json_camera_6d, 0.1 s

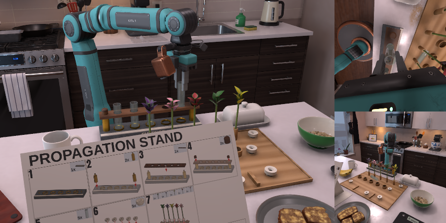R 50 -91 1195, 1 91 42, 61 33 -72, 27. Camera 582, -1 -91 -42
{"arm": {"position": [0.050, -0.091, 1.195], "rotation": [0.789, -0.263, 0.555, 0.614, 0.327, -0.718], "gripper": 0.027}}

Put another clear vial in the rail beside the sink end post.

{"arm": {"position": [0.050, -0.076, 1.201], "rotation": [0.789, -0.264, 0.555, 0.614, 0.324, -0.719], "gripper": 0.024}}
